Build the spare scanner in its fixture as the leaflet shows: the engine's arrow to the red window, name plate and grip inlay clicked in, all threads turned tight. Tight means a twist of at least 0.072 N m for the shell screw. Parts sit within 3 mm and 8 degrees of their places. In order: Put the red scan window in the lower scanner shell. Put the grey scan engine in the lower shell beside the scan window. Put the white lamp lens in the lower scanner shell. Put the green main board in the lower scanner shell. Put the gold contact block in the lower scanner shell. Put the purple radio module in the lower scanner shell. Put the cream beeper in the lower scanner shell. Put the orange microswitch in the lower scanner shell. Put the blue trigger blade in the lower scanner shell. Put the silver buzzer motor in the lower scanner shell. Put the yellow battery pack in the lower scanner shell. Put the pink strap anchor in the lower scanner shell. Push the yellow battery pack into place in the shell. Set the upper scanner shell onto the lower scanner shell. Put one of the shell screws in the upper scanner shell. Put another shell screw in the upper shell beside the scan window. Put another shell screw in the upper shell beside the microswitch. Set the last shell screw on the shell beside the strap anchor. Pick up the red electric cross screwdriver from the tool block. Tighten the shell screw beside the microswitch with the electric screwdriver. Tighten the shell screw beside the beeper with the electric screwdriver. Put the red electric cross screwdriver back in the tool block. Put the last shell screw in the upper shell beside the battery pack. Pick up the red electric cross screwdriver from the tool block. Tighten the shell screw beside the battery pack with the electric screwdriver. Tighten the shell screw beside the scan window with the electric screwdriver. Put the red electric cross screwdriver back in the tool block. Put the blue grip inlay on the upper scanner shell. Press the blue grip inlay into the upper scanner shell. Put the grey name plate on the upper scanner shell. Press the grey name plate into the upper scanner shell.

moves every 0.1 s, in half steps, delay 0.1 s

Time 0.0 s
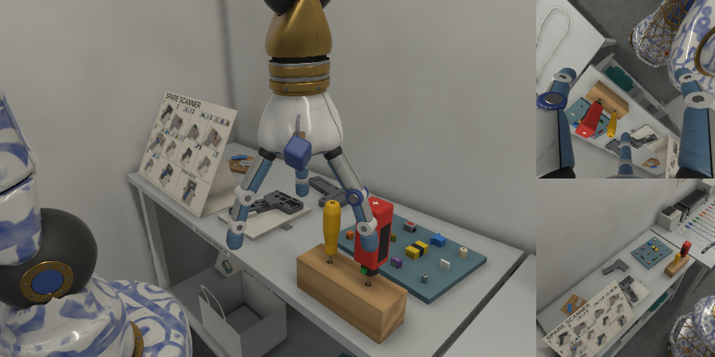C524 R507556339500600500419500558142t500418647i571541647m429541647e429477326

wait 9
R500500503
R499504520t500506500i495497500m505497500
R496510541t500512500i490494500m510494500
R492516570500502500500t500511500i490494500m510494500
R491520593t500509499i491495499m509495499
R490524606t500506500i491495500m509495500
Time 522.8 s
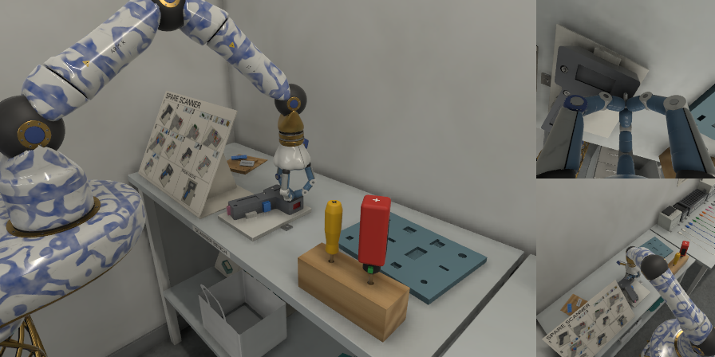C524 R510610458500600500564500423003t500490633i508505632m492504632e450495445

R489500481500466500500
R493502483500474500500i499499499m501499499
R495504488500484500500t500501499m501500500
R497508492499492502500
R499508497
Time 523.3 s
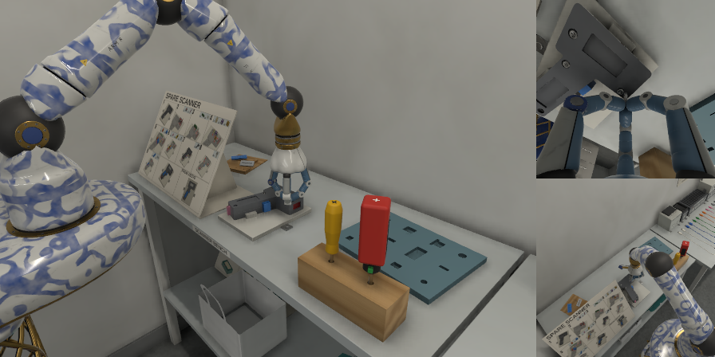C524 R508611454500600500579500438003t500490632i508505632m492505632e450492441

hold
hold
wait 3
R500502500
R499504502
R499502502501500498500
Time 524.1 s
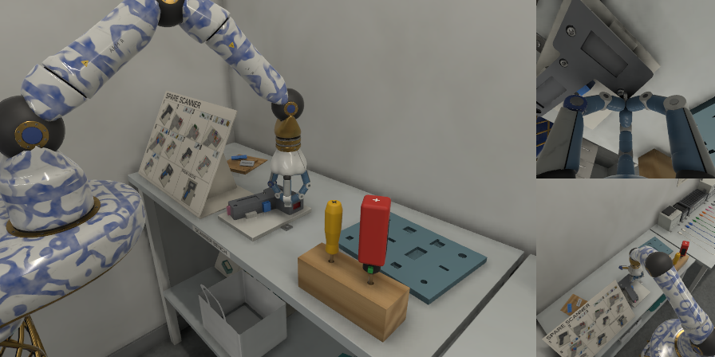C524 R508612454499600500579500439003t500490632i509505632m492505632e451493441

R500500500
Rt500501500
hold
hold
hold
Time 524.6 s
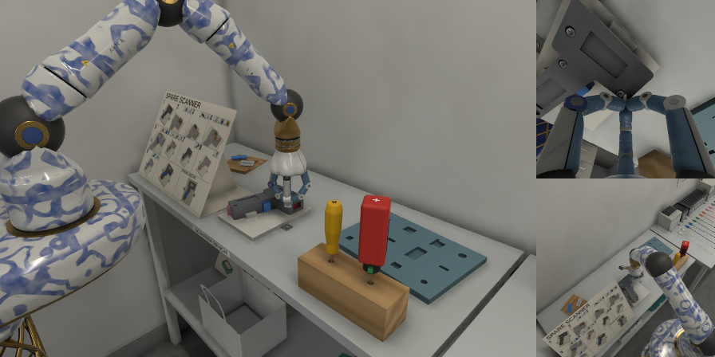C524 R508612454500600500579500439003t500490633i509505632m492505632e451493441

Ri499500500m500499500
hold
hold
hold
Rm501500500
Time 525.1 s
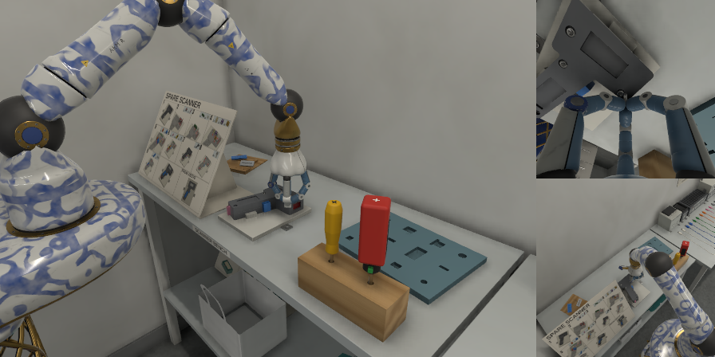C524 R508612454500600500579500439003t500490633i508505633m492504633e451493441

hold
hold
hold
Rt500499500i500500499m500499500
Ri501501500m499500500
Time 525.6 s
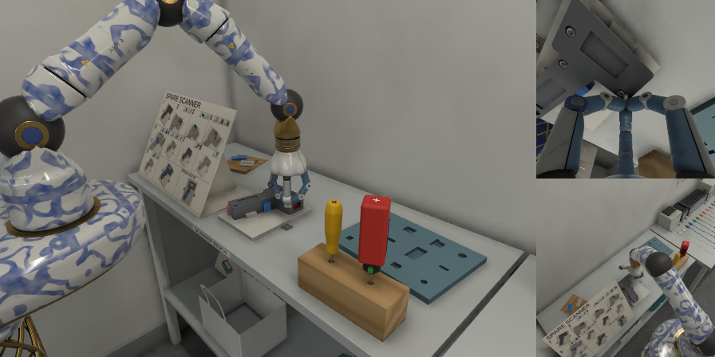C524 R508612454500600500579500439003t500491633i508505633m492505633e451493441

Rt500498500i502501500m498501500
Rt500495500i504502501m495503500
Rt500494500i505503500m494504500
hold
hold
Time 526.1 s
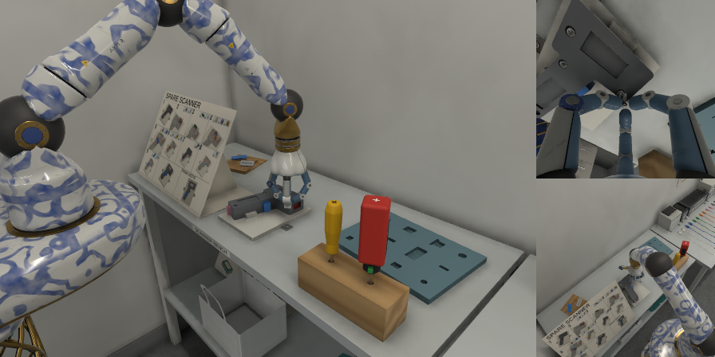C524 R508612454500600500579500439013t500485633i512507633m487507633e451493441

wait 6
R500498500
R500494500
R501490498
R501488498
R500486500
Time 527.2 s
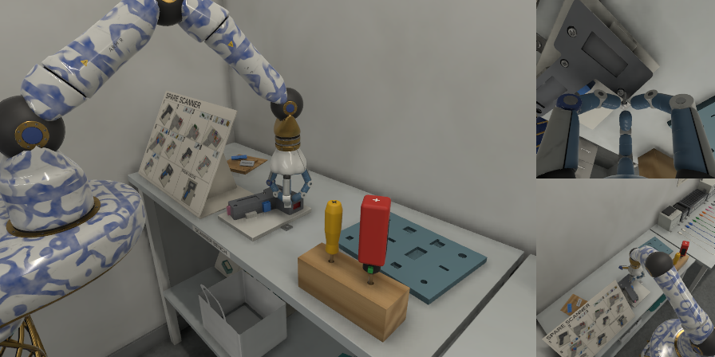C524 R508611454500600500579500439017t500484633i514508632m485508633e451493441

R500484500502500501500
R498486499512510499500
R497490496524520496500
R498492495530524495500
R498492495530526497500
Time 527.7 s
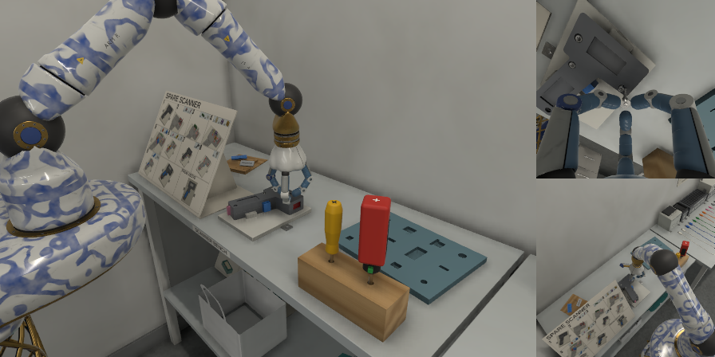C524 R508608454503599512573506432017t500484633i514509632m485508633e451487433

R500494496530526499500
R500494496531524500500
R498496495531524500500
R500496496532524503500
R500498496534522504500
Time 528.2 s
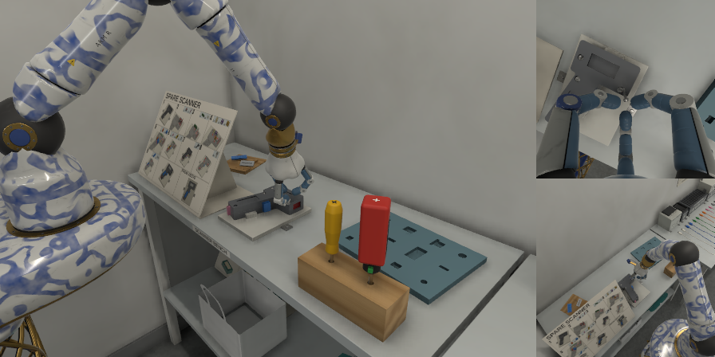C524 R507607454510592537555526421017t500484633i514509632m485508633e455484415

R500500496533522505500
R498500495533522505500
R498502495535520506500
R500502496534518508500
R500504496535518511500e520538429
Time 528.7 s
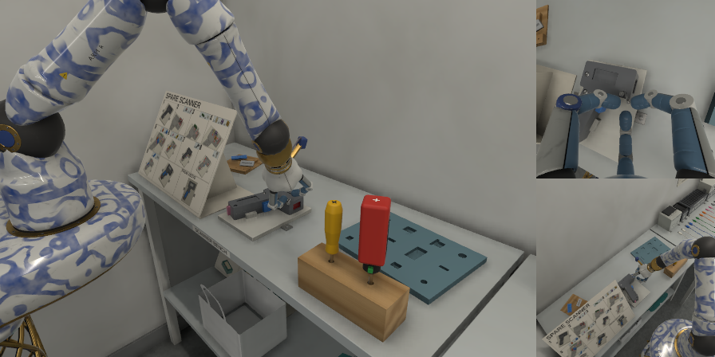C524 R507607454515580558539550422017t500484633i514509632m485508633e460488396

R498506495535518511500
R500508496535518511500
R500510496535516511500
R500510496535514511500
R498512495536514513500
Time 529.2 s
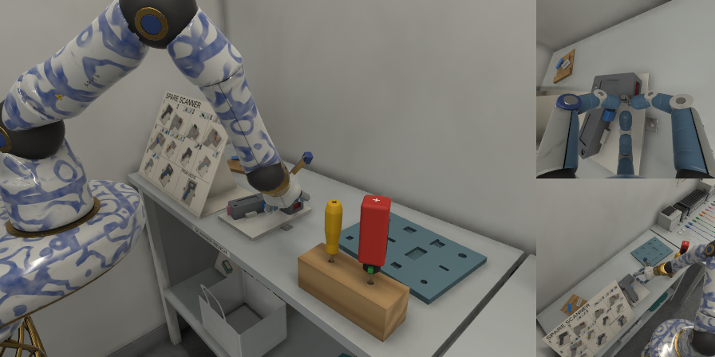C524 R507608453519560578520575437017t500484633i514509632m485508633e465500379

R497514496535512515500
R497514496535512515500
R499514497535510515500
R499516497535508515500
R499514497533506514500
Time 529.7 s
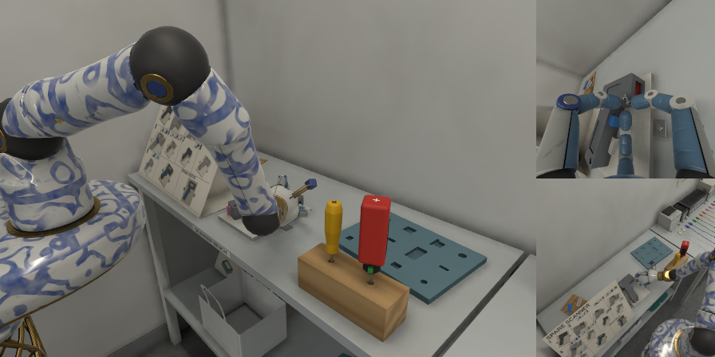C524 R506611453522535591503593464017t500484633i514509632m485508633e469517368

R499508497521504508500
R498504499507502504500
hold
R500500500500500500500
hold
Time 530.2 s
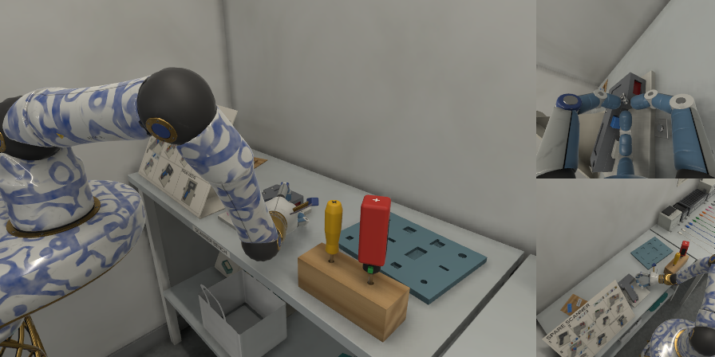C524 R506613453523522595495598479017t500484633i514509632m485508633e470527365

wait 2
R501500507
R503502513
R502502514
R501502512
R500502509
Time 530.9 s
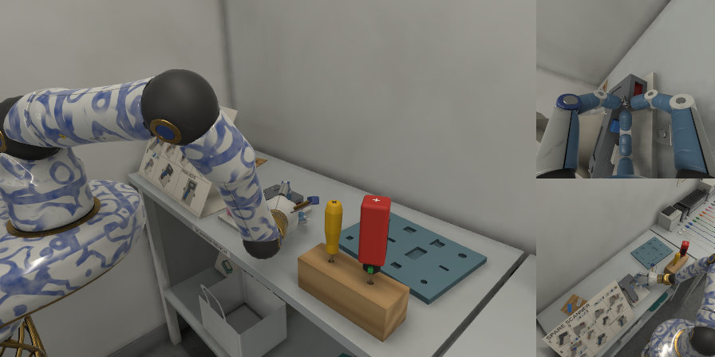C524 R506614455523522595495598479017t500484633i514509632m485508633e470527366

R501502507
hold
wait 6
R501498503
hold
R501500503
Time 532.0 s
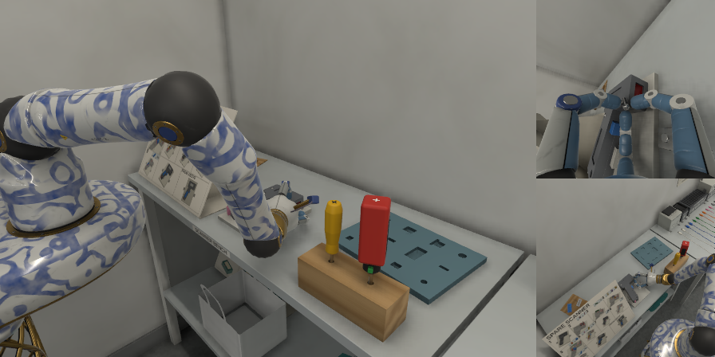C524 R506614457523522595495598479017t500484633i514509632m485508633e471528366

hold
hold
hold
R501500503
hold
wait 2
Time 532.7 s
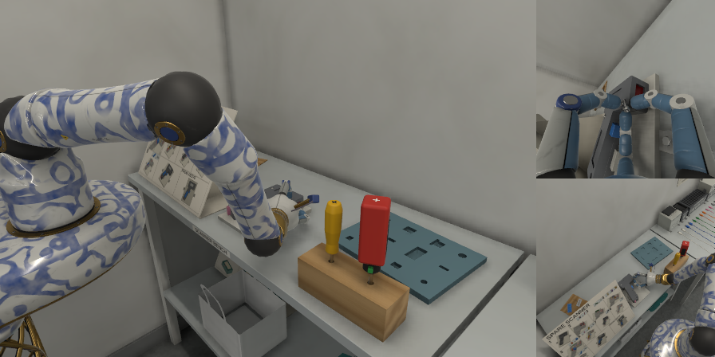C524 R507614457523522595495598479017t500484633i514509632m485508633e471528367

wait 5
R499500502
hold
hold
R500500500
hold
hold
R500500500
hold
hold
Rt500506500i496497500m505497500
hold
Ri496497500
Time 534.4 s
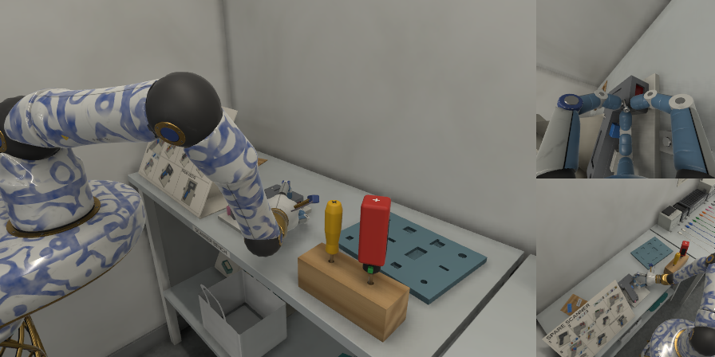C524 R507614458523522595495598479013t500486633i513508633m487507633e471528367

Rt500501499i497498499m503499498
Rt500502499i496498498m503498498
Rm503498498
hold
hold
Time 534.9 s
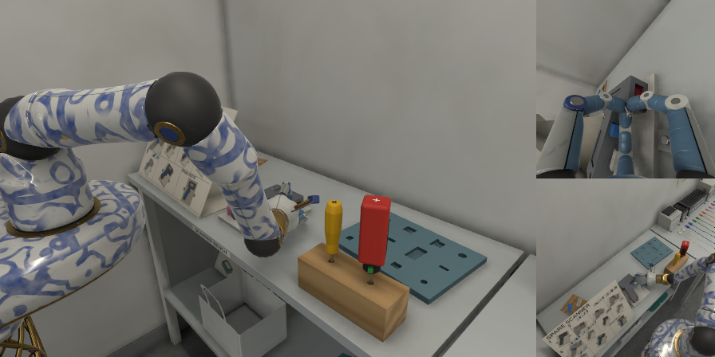C524 R507614457523522595495598479004t500491632i510505631m491505631e471528367

hold
R499500502m501500500
R498498499
R497498496
R497498496
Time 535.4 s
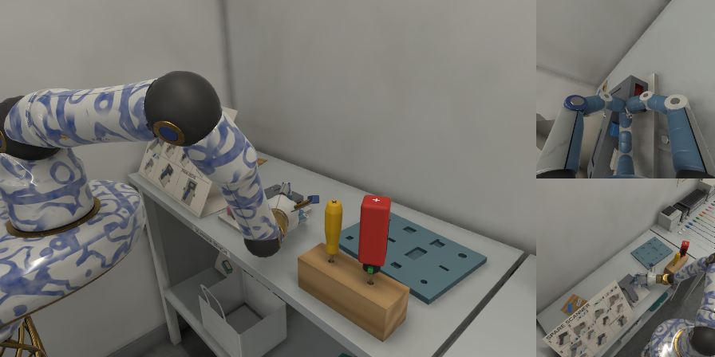C524 R507614457523522595495598479003t500491632i509505631m492504631e471528367

R499498497
Ri499500500
hold
Ri500500501m500500501
hold
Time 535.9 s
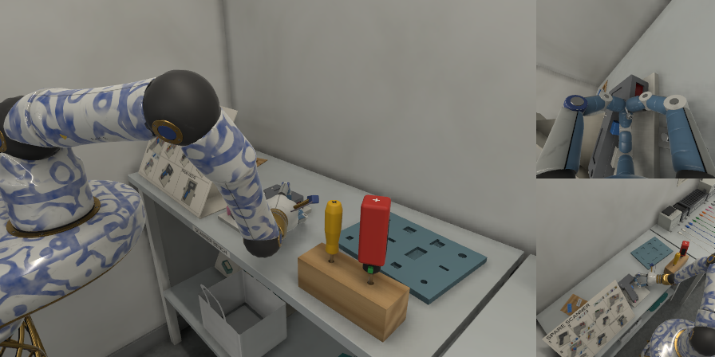C524 R506614456523522595495598479003t500491632i508505631m492504631e471528366

hold
R500494500t500501500i498499499m502499499
R499490502497500501500t500502499i497499498m503499498
R499488502487500503500
R501486503475500505500t500502499i497499498m503499498
